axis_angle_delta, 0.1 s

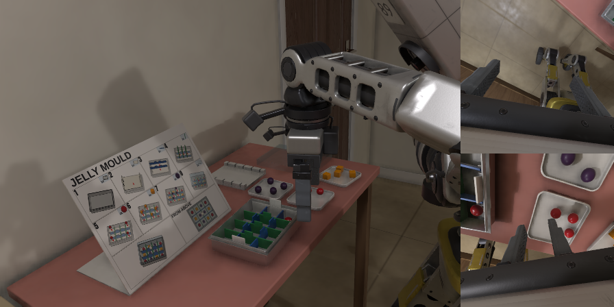R 382 -224 90, 0 0 -100, 17 -99 0, 34. L 288 282 315, 0 0 -100, 0 -100 0, 110. Base. Camera 211 890 647, 29 -88 -38, -96 -28 -8

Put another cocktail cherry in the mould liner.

right position: -0.3 -3.0 -1.4; rotation: 0.00 0.00 1.00 7.5
left position: 0.0 0.0 0.0
base: 0.0 0.0 0.0
